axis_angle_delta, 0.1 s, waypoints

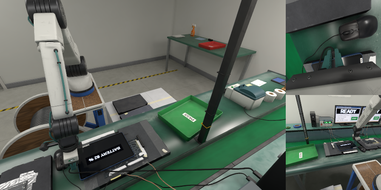R 117 -585 793, -14 -1 -99, -1 100 -1, 11. Camera 233 -1031 1394, 37 74 -56, 89 -45 0

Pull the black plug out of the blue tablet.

position: -0.2 0.2 0.1; rotation: 0.80 0.05 -0.60 0.9; gripper: 0.0
